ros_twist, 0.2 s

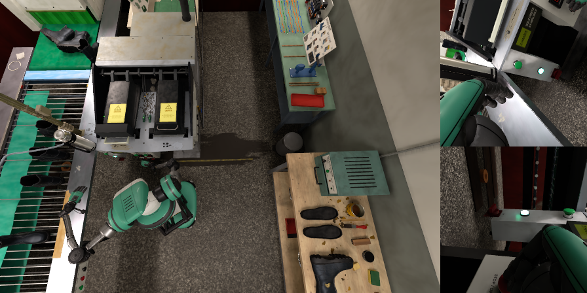R 583 16 546, 78 -11 -62, 26 95 16, 0, tips 21 44 80, 18 47 124, 6 44 74, -10 40 66, -22 39 59. L 436 495 924, 32 28 -90, -68 74 -1, 96, tips 16 13 123, 21 -106 124, 4 -107 125, -13 -107 121, -28 -103 103. Base. Camera -168 -472 2448, 22 -15 -96, -53 -85 1

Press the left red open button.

right_twist: {linear: {x: 0.042, y: -0.023, z: -0.001}, angular: {x: 0.00, y: 0.00, z: 0.00}}
right_gripper: {position: 0.000}
right_thumb: {thumb_x: 0.000, thumb_y: 0.000, thumb_z: 0.000}
right_index: {index_x: 0.000, index_y: 0.000, index_z: 0.000}
right_middle: {middle_x: 0.000, middle_y: 0.000, middle_z: 0.000}
right_ring: {ring_x: 0.000, ring_y: 0.000, ring_z: 0.000}
right_little: {little_x: 0.000, little_y: 0.000, little_z: 0.000}
left_twist: {linear: {x: 0.000, y: 0.000, z: 0.000}, angular: {x: 0.00, y: 0.00, z: 0.00}}
left_gripper: {position: 0.096}
left_thumb: {thumb_x: 0.000, thumb_y: 0.000, thumb_z: 0.000}
left_index: {index_x: 0.000, index_y: 0.000, index_z: 0.000}
left_middle: {middle_x: 0.000, middle_y: 0.000, middle_z: 0.000}
left_ring: {ring_x: 0.000, ring_y: 0.000, ring_z: 0.000}
left_little: {little_x: 0.000, little_y: 0.000, little_z: 0.000}
cmd_vel: {linear: {x: -0.001, y: 0.000}, angular: {z: 0.00}}
